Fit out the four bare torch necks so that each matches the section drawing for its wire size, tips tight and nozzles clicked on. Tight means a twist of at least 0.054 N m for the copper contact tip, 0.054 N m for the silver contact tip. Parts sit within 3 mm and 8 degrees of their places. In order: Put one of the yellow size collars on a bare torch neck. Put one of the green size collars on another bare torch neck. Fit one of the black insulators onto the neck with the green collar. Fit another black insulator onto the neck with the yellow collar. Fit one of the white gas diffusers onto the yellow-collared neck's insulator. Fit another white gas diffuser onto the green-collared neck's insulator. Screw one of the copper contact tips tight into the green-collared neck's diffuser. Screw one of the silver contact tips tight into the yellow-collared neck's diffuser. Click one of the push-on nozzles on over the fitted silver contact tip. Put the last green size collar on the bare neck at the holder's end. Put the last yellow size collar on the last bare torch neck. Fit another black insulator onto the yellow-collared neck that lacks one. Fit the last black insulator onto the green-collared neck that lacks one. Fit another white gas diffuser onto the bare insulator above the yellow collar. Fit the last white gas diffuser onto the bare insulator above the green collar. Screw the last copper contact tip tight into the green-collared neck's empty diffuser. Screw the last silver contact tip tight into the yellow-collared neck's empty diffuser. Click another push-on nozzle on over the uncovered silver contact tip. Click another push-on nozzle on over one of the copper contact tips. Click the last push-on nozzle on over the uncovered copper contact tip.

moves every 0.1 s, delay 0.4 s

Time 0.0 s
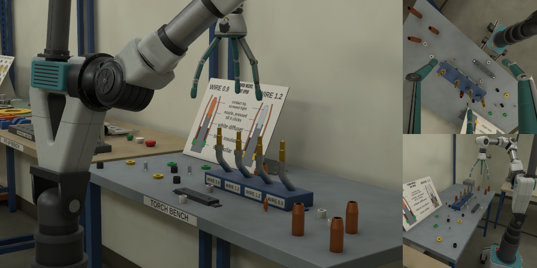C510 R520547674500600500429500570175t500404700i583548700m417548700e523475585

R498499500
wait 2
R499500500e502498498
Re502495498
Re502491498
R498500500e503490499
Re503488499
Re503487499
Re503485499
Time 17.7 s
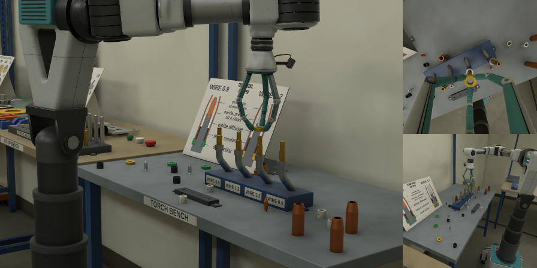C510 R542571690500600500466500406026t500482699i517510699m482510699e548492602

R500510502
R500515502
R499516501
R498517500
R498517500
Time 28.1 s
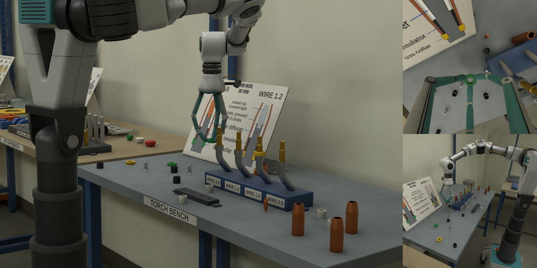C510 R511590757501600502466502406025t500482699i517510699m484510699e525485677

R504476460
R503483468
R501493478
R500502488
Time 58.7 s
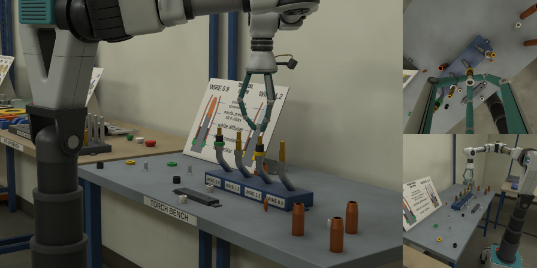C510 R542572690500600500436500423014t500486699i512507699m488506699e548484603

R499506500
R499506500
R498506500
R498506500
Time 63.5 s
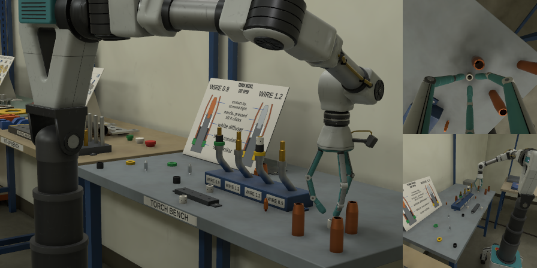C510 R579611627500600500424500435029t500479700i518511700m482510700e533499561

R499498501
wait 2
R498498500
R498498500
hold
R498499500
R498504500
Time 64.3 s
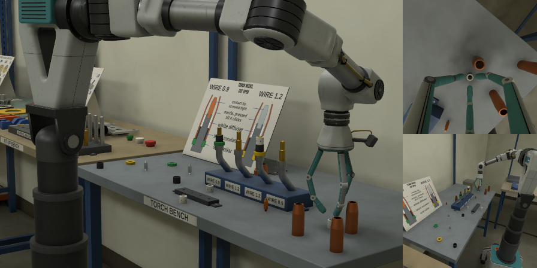C510 R579611628500600500424500435029t500479700i518511700m482510700e533499562

R498509500
R498514500
R498515500
R498513500
R499509500
hold
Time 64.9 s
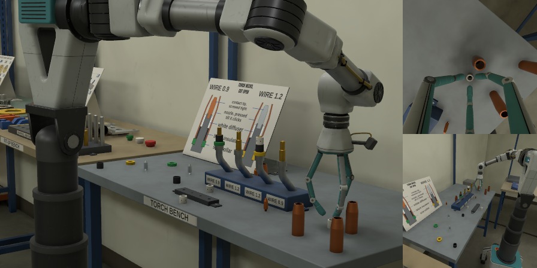C510 R579613628500600500424500435029t500479700i518511700m482510700e534500562

hold
hold
Rt500504500i498498500m503499500
Rt500506500i496497500m505498500
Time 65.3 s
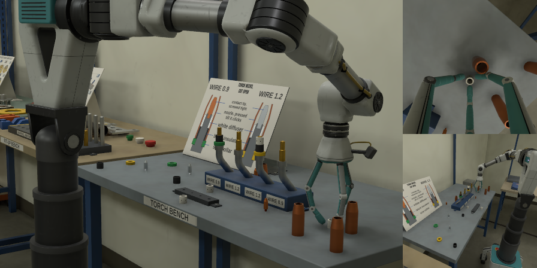C510 R579618628500600500424500435029t500479700i518511700m482510700e535501564

Rt500506500i496497500m504497500
Rt500506500i496498500m504497500
Rt500506500i495498500m504497500
Rt500502500i499500500m501499500
Rt500505498i492495497m508496497
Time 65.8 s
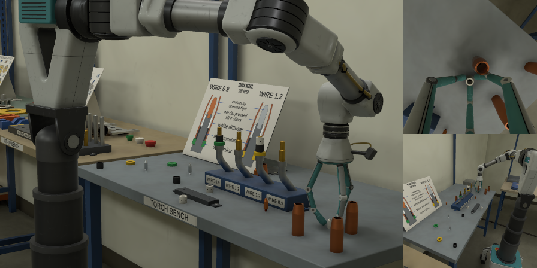C510 R579618628500600500424500435021t500484700i516509700m485509700e535501564

Rt500510495i486491494m515492494
Rt500514494i482489492m519489492
hold
Rt500512496i482491493
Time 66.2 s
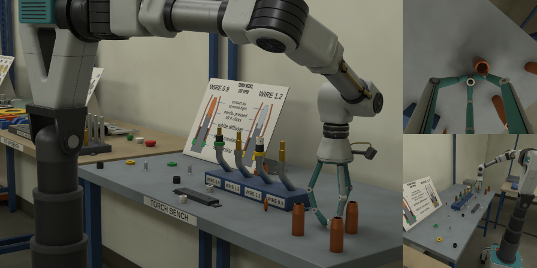C510 R579618628500600500424500435018t500487700i514509700m486508700e535501564

hold
hold
R498490500
R497478501
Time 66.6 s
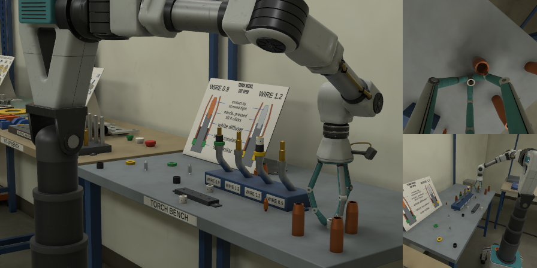C510 R579618628500600500424500435014t500489698i513507699m487508700e535501564

R496460503
R494446506
R490435513
R485431521t500511496i482492493m519489492
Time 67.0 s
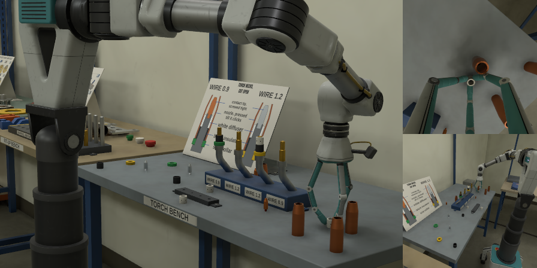C510 R579617628500600500424500435014t500489699i513507699m487508700e535501564

R478434532
R472441542
R466452551
R462461557
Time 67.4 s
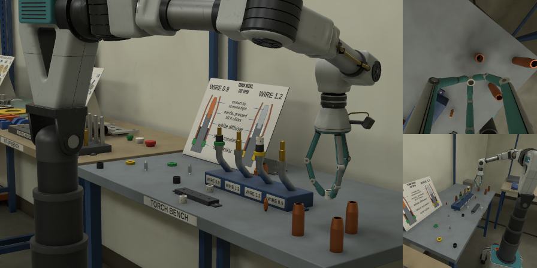C510 R577598631500600501424500435014t500489699i513507699m487508700e532499559

R459471561
R457478563e521478545
R457483565
R457485565
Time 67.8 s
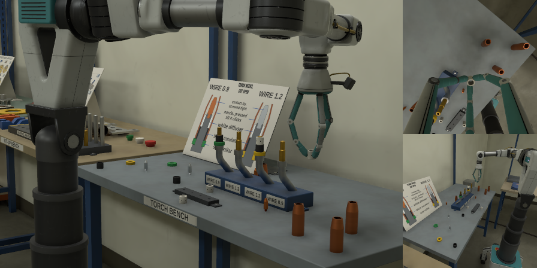C510 R568578646500600500424500435014t500489698i513508699m487507700e534495562

R456486565t500510497i481492493m520491492
R456487565
R456487565e509485565
R456488565
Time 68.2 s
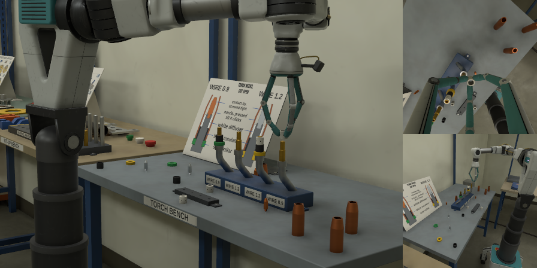C510 R553570669500600500424500435014t500489698i513508699m487507700e542489579

R456488566
R456491565
R458495562
R462501557
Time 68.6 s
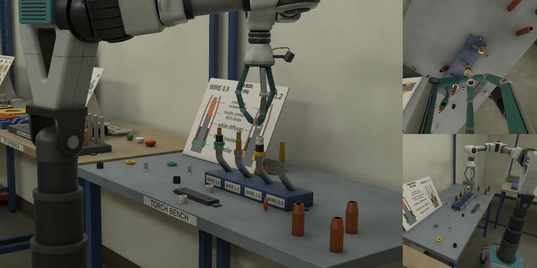C510 R538566692500600499424499435015t500489699i513508699m487508700e547483602

R469508546
R476514534e492505536
R485516520
R492515509
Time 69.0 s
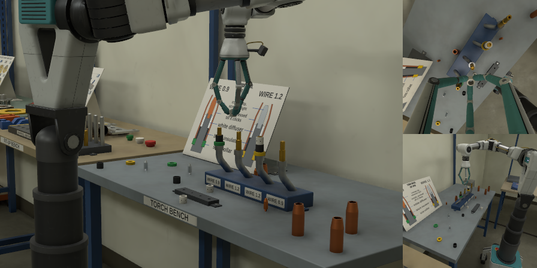C510 R523564715500600499424499435015t500489699i513508699m487508700e546479628

R497510502
R499504500
hold
hold
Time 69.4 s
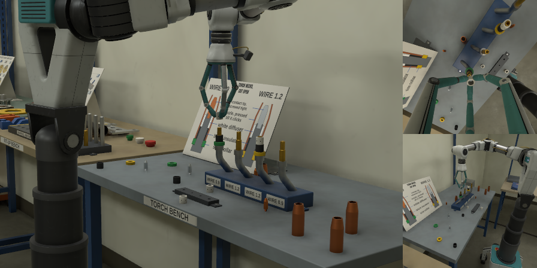C510 R515569727500600499424499435015t500489699i513508699m487508700e543480644

hold
hold
hold
R499500500i481493493m520491491
R500502501499500502500
